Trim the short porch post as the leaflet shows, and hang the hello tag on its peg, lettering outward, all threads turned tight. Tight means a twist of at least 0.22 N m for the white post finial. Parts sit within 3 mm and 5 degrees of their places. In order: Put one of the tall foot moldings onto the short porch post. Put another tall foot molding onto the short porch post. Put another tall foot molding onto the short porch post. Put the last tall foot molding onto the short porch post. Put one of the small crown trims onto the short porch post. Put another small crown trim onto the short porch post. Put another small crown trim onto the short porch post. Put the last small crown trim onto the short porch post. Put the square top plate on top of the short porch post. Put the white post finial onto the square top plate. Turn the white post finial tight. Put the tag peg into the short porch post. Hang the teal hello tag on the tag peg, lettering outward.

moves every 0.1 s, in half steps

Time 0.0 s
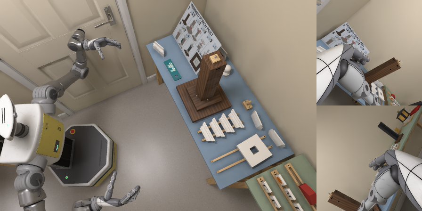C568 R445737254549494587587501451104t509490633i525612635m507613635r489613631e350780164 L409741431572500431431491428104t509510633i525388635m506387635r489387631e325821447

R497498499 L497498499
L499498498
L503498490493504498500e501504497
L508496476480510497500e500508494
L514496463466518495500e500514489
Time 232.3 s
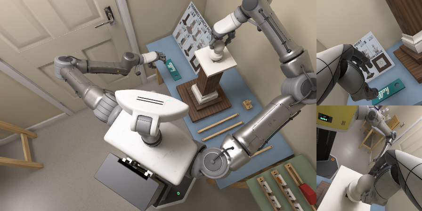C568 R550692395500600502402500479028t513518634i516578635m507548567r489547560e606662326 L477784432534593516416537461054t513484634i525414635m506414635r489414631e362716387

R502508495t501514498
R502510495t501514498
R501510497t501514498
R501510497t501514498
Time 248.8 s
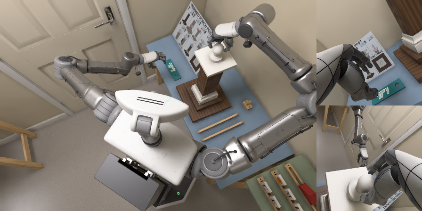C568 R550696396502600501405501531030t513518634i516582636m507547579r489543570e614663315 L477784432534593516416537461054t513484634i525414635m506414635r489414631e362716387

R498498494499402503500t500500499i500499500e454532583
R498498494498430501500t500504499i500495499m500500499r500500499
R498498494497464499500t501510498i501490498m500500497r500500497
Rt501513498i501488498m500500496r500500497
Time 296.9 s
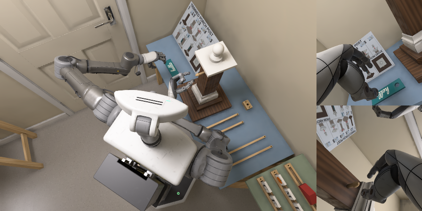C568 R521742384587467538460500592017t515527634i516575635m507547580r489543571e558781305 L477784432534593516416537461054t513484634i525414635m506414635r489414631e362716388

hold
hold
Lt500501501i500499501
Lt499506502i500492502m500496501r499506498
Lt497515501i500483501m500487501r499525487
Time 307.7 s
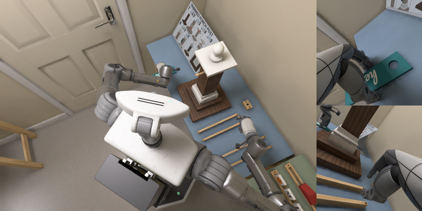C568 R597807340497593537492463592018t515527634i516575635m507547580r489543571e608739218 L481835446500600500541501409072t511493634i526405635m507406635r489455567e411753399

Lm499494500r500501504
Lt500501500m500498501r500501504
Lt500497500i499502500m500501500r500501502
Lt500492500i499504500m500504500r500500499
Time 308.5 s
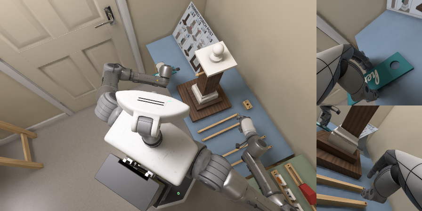C568 R597807340497593537492463593018t515527634i516575635m507547580r489543571e608739218 L481833445499600501541501409062t512487634i525410635m506408635r489456568e410752399

L474466486
L465466481499498498500t499504500i500498500
L463472480e460478500
L469478484
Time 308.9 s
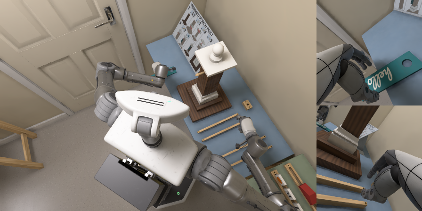C568 R596807340497593537492463592018t515527634i516575635m507547580r489543571e608739218 L473826441500600501542500409068t512491634i525407635m506407635r489456571e402749399

L479486490498500501500
L490492495
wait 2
L499500498
hold
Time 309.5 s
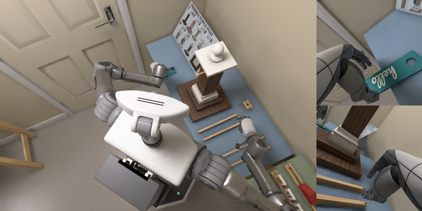C568 R597807340497593537492463592018t515527634i516575635m507547580r489543571e608739218 L472825441500600500542500409068t512491634i525407635m506407635r489456571e399747399

hold
hold
L499500498
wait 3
L497498499500512500500t500501500
L497498499500524500500
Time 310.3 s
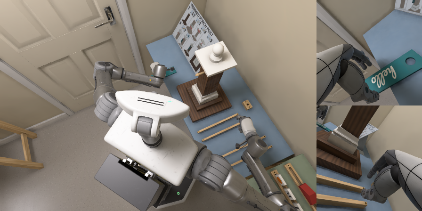C568 R597807340497593537492463593018t515527634i516575635m507547580r489543571e608739218 L472825440500600500541500409068t512491634i525407635m506407635r489456571e399747399

L497498499499536498500
L497498499499546498500
L497498499501552497500e465464504
L497498499501554497500
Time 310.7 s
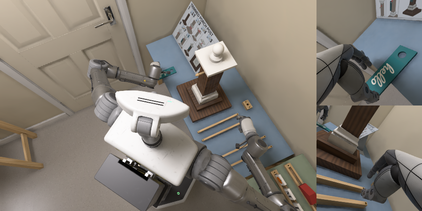C568 R596807340497593537492463592018t515527634i516575635m507547580r489543571e608739218 L471825440500600500508500400069t512492634i525407635m506407635r489456571e392741400

L497498499499554498500
L497498499499554498500
L498496501501554497500
L498496501501554497500e479462506
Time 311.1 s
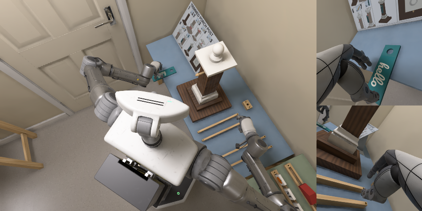C568 R596807340497593537492463592018t515527634i516575635m507547580r489543571e608739218 L471825440500600500469500405069t512492634i525407635m506407635r489456571e386734400

L498498501499554498500
L496498501499552498500
L496496500499552498500
L497496499499554498500
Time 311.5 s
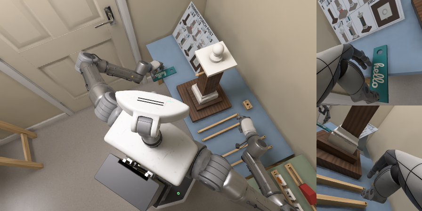C568 R596807340497593537492463593018t515527634i516575635m507547580r489543571e608739218 L471825440500600500435500424069t512492634i525407635m506407635r489456571e383727401

L498498501499554498500
L501496502499554498500
L500496500499554498500
L498496501499554498500
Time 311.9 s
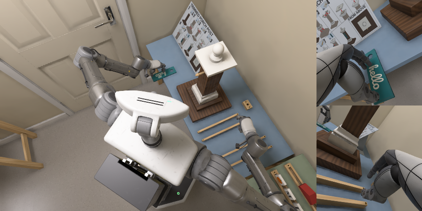C568 R596807340497593537492463593018t515527634i516575635m507547580r489543571e608739218 L471825440500600500411500455069t512492634i525407635m506407635r489456571e385720405

L498496501499552498500
L498496501500552500500
L498496501500554500500
L498496501498554501500e551478528
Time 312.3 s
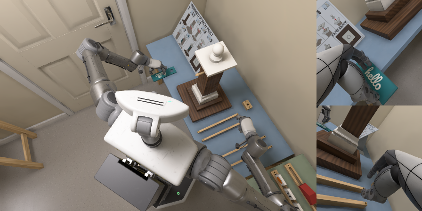C568 R596807340497593537492463593018t515527634i516575635m507547580r489543571e608739218 L471825441501600501400501493069t512492634i525407635m506407635r489456571e392713411

L500496500498554501500
L498498501498554501500
L500498500500554500500
L500496500500554500500
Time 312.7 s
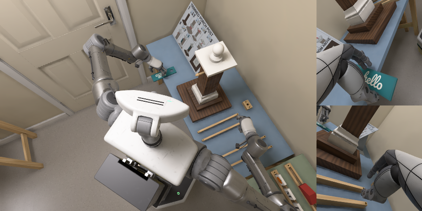C568 R596807340497593537492463593018t515527634i516575635m507547580r489543571e608739218 L470824441501600500405501532069t512492634i525407635m506407635r489456571e402711415

L500496500498552501500
L500498500499552503500
L500498500501554502500
L500498500500554500500
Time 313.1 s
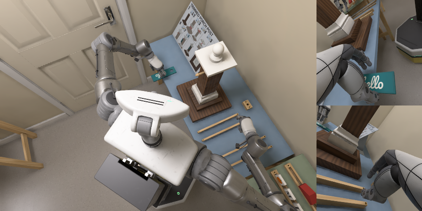C568 R596807340497593537492463593018t515527634i516575635m507547580r489543571e608739218 L470824441501600500421501562069t512492634i525407635m506407635r489456571e412712418

L500496500500554500500
L502496499501552502500
L502498499501542502500
L500498500499530503500
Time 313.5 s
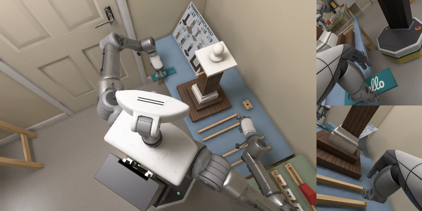C568 R597807340497593537492463593018t515527634i516575635m507547580r489543571e608739218 L470824441501600500453501588069t512492634i525407635m506407635r489456571e421714419

L499498498498516501500
L499498498500506500500
hold
hold
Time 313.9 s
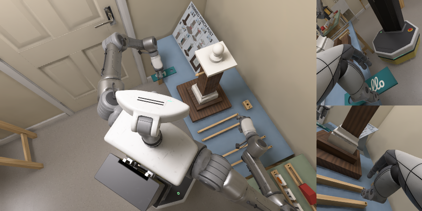C568 R596807340497593537492463592018t515527634i516575635m507547580r489543571e608739218 L470824441501600499460501591069t512492634i525407635m506407635r489456571e423715419

L501506497
L501518497501500502500
L501532497e524528495
L499538498503498501500
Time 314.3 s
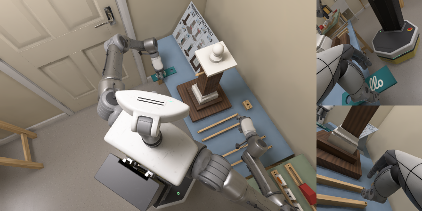C568 R596807340497593537492463593018t515527634i516575635m507547580r489543571e608739218 L470828441500600499460501591069t512492634i525407635m506407635r489456571e426718419

L499540498
L497536499
L499526498
L499514498
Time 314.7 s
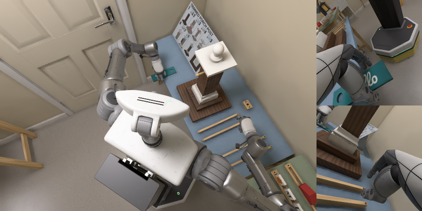C568 R596807340497593537492463593018t515527634i516575635m507547580r489543571e608739218 L470836441500600500459500591069t512492634i525407635m506407635r489456571e428725417

hold
L499500498
L497498499500500500500t500499500i500502500m500502500
Lt501495500i500506500m500505500
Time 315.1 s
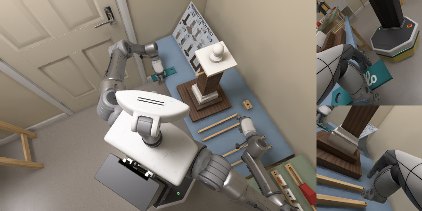C568 R596807340497593537492463592018t515527634i516575635m507547580r489543571e608739218 L470837440500600500459500591067t512491634i525408635m506408635r489456571e429726417

Lt501492500i500509500m500508500
Lt502490500i500505500
Lt501496500i500505500m501505500
Lt500501500i500501500m501500500
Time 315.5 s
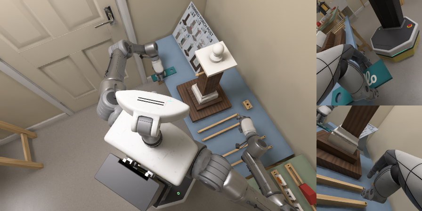C568 R597807340497593537492463593018t515527634i516575635m507547580r489543571e608739218 L470837440500600500459500591055t513486634i525414635m507414635r489456571e429726417

Lt500495500i500504500m500503500r500500499
Lt501486498i500506499m499505499r500500497
Lt501482497i499508499m499507498
Lt501483497r500500497
